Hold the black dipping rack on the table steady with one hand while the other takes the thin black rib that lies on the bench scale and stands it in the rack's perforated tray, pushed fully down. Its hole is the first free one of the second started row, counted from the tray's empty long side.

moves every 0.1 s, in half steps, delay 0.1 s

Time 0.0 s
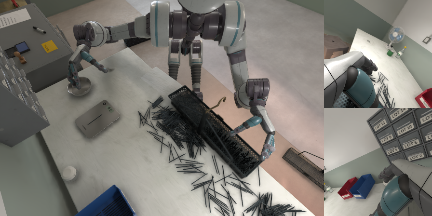C557 R410647388560546435430491429119t521486652i530630654m506630655e394693537 L580669314436547439429496571119t521513652i530370654m506370654e631738420

hold
Ri499500500m500498500
Ri497500500m500476498 L500500500
Ri494500500m501446482
Ri493500499m502435454
Rm502454449
Rm502481465
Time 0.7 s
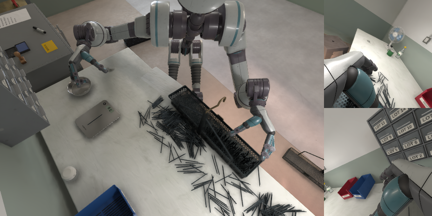C557 R410647388560546435430491429094t521486652i524628654m507574633e394693537 L580669314436547439429496571119t521513652i530370654m506370654e631738420

hold
Rm500498492
Rm500499494
R500498500m500500496 L500496500
R500490502e501502494 L500488500e480498500
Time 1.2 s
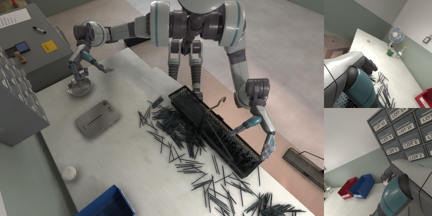C557 R410647388560546435430491429083t521486652i522626654m508554594e394693537 L580669314436547439429496571119t521513652i530370654m506370654e631738420

R500480502e501498490 L500478500e466492500
R498470500e501488488 L500470500e464482502
R500462500e499480488 L498464502e468474504
R500454500e496472486 L500454502e470464501
R500448500e494468487 L500446500e469460496
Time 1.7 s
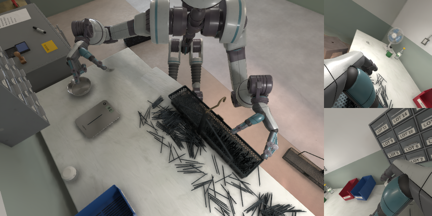C557 R410640388561546435430491429083t521486652i522626654m508554593e394691534 L580662314436547439429496571119t521513652i530370654m506370654e624735420

R500442500500500500500e492464483 L500440498e468456488
R502446500e494466487 L498446498498500500500e475458493
R502454500e497468490 L500454500e482460500
R500456500e497468492 L500458500e482462502
R500454500e497466490 L500454500e482458498
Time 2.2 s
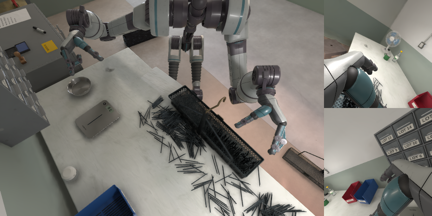C557 R410627388561545435430491429083t521486652i522626654m508554593e392682530 L580649314436547439429496571119t521513652i530370654m506370654e617724418

R500454500e497466490 L500454500e484458498
R500458500498500500500e499468492 L500456500e486458500
R500460500e501468494 L500460500e486460502
R500460500e499468494 L500460500e486460504
R500456500e497466490 L500456500e484458502
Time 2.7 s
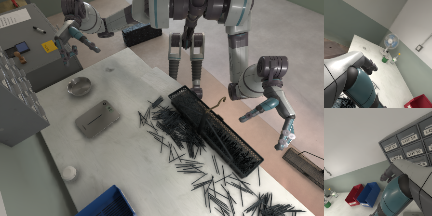C557 R410615388561545434430490429083t521486652i522626654m508554593e392673528 L580637314436547439429496571119t521513652i530370654m506370654e613713418

R500456500e499466490 L500456500e484458502
R500454500e499466490 L500456500e484456502
R500454500e499464490 L500454502e484454502
R500456500e501466492 L500454502e487454506
R500454502e501464492 L500452500e485452506
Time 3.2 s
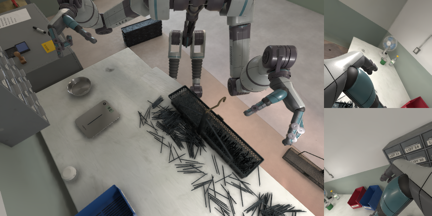C557 R410603388561545434430490429083t521486652i522626654m508554593e391664525 L580625314436547439429496571119t521513652i530370654m506370654e609701419

R500454502e501464492 L500454500e485452510
R500454500e501462492 L500452500e483452510
R500456500e501464494 L500456500e484452514
R500454500e501464492 L500454500e480450514
R500456500e503464492 L500456500e478450517
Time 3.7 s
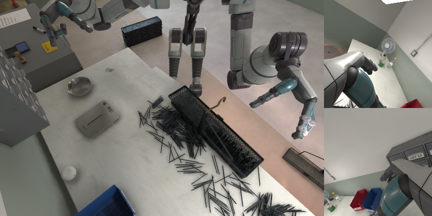C557 R410591388561545434430490429083t521486652i522626654m508554593e391655523 L580613314436546439429496571119t521513652i530370654m506370654e605688421

R500458500e503466492 L498460500e476450521
R500466500e507470495 L500470500e479454527
R500476498e510476497 L500480500e479460531
R500488498502500500500e507486495 Le477474525
R500498498e503496494 L500504498502500500500e477490513
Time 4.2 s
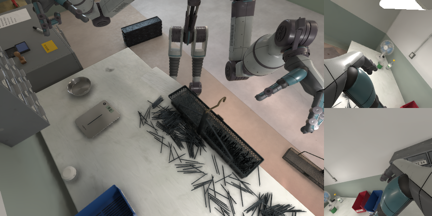C557 R410581388561545434430490429083t521486652i522626654m508554593e393647521 L580603314436547439429496571119t521513652i530370654m506370654e599676427

R500504498502500500500e499502494 L500508498e486500502
hold
hold
hold
L500496502
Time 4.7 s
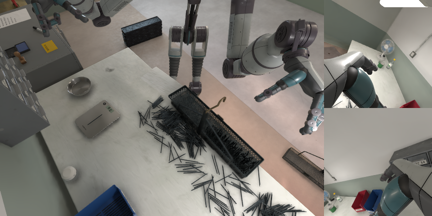C557 R410582388561546435430491429083t521486652i522626654m508554593e393647520 L580605313436547439429496571119t521513652i530370654m506370654e596675429

R500498500e504510485
Re512524468
Re519534456
Re522534451
Re522532451
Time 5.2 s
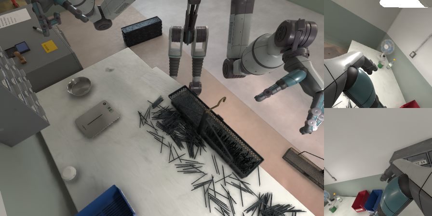C557 R410582388561545435430491429083t521486652i522626654m508554593e396651515 L580604313436547439429496571119t521513652i530370654m506370654e596675428

Re522530449
Re522530447
Re524528447
Re526526445
R502498500e526524445
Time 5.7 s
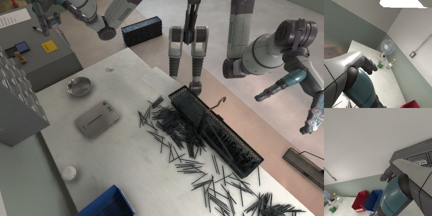C557 R409582388561545435430491429083t521486652i522626654m508554593e402660502 L580604314436547439429496571119t521513652i530370654m506370654e596675429

Rt500501500i499499500e524522447 Lt500499500i500501500m500501500
R500500500502502502500t500504501i500495500e516514464 L502500500500502498500t500496501i500504501m500504500e514498498
R498506498504504500500t500507501i500493500 L504500502500504498500t500493501i500507501m500508500e534496500
R494516499506506497500t500509501i500493499 L511504505501508494500t500491501i500509501m500510500e555496504
R490528497508510497500t500510501i500494499 L517510506501512490500t500490500i500510500m500511500e569494506
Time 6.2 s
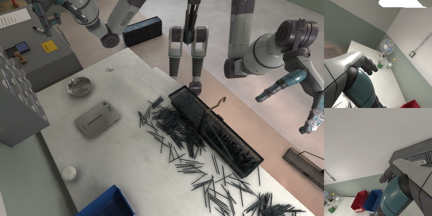C557 R409582388560546434429492430076t522490653i522618656m508554593e407664492 L580604313436548440430497572114t522509653i530375655m506374654e599675429

R488540497511516495500t500510500i500493499 L523510507500516486500t500490500i500510500m500511500e594488509
R485552494515522492500t500511500i500492500 L527516511502522484500t500489500i500510500m500511500e618482514
R483564492519526492500t500511500i500490496 L534520512502526480500t500489500i500510500m500510500e617478519
R483570494521530491500t500509498i501490490 L536522514501530478500t500489500i500510500m500510500
R481576494521532491500t501510492i502490485 L536524514501532478500t500489500i500510500m500510500
